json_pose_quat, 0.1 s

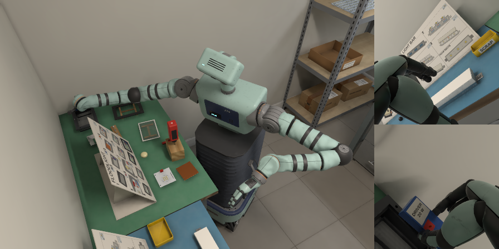R 391 -799 92, -19 -31 -93, -43 -83 36, 15, tips 13 20 104, 13 57 105, 5 38 53. L 464 265 119, 44 -12 -89, -86 23 -46, 81, tips 13 10 103, 18 -89 104, 3 -89 105. Base. Camera 1037 457 1165, -56 -42 -71, -56 83 -4
{"right": {"position": [0.391, -0.799, 0.092], "rotation": [0.174, 0.954, -0.238, -0.054], "gripper": 0.015, "thumb": [0.013, 0.020, 0.104], "index": [0.013, 0.057, 0.105], "middle": [0.005, 0.038, 0.053]}, "left": {"position": [0.464, 0.265, 0.119], "rotation": [0.144, -0.590, 0.771, -0.189], "gripper": 0.081, "thumb": [0.013, 0.010, 0.103], "index": [0.018, -0.089, 0.104], "middle": [0.003, -0.089, 0.105]}, "base": [0.000, 0.000, 0.000]}

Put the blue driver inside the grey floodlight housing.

{"right": {"position": [0.394, -0.803, 0.061], "rotation": [0.184, 0.947, -0.260, -0.052], "gripper": 0.000, "thumb": [0.014, 0.037, 0.100], "index": [0.015, 0.041, 0.100]}, "left": {"position": [0.463, 0.266, 0.120]}}
